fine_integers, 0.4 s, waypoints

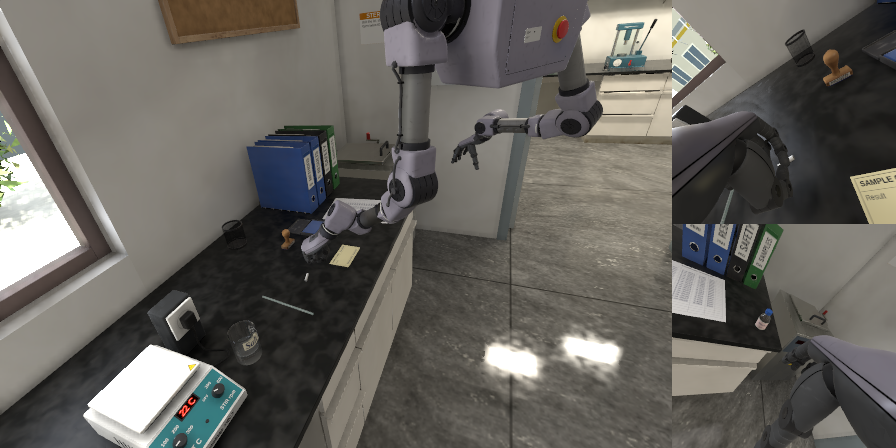R 387 -399 183, 0 0 -100, 100 0 0, 96, tips 15 -12 123, 26 106 124, 5 106 125, -16 106 122, -40 102 103. L 346 375 53, 0 0 -100, -59 -81 0, 0, tips 15 -40 108, 21 -50 109, 5 -44 68, -12 -41 60, -27 -39 55. Base. Camera -525 744 758, 76 -40 -51, -52 -85 -10
38693,-39919,18336,-22211,-22213,-15,9600,1507,-1216,12303,2593,10556,12439,500,10642,12529,-1611,10628,12171,-3974,10207,10316,34553,37478,5337,29826,-9775,-58,0,1475,-3968,10757,2114,-5010,10876,500,-4360,6801,-1152,-4106,6003,-2733,-3855,5497,0,0,0

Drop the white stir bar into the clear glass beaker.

38671,-39989,18345,-22215,-22217,4,9600,1499,-1201,12307,2592,10539,12445,500,10631,12533,-1610,10615,12175,-3972,10200,10320,34428,38310,5913,30004,-9187,-53,0,1498,-3988,10720,2112,-5047,10837,500,-4360,6811,-1167,-4116,5967,-2746,-3852,5470,0,0,0
